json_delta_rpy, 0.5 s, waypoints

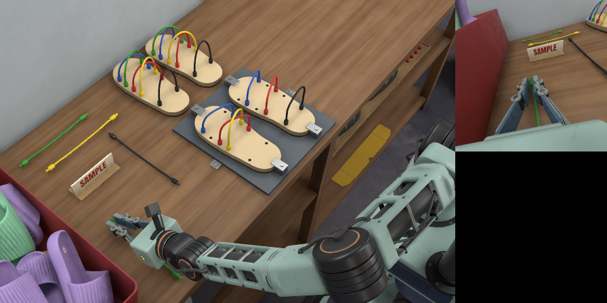R 556 415 40, 88 2 -47, 3 -100 2, 10. Base. Camera -46 761 1191, 38 -46 -80, -77 -63 0

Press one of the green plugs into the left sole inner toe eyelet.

{"arm": {"position": {"x": -44.0, "y": -54.3, "z": 62.4}, "rotation": {"roll": -11.7, "pitch": 29.4, "yaw": -13.7}, "grip": 0.00}, "base": {"forward": -0.1, "left": 0.0, "turn_left": 0.0}}
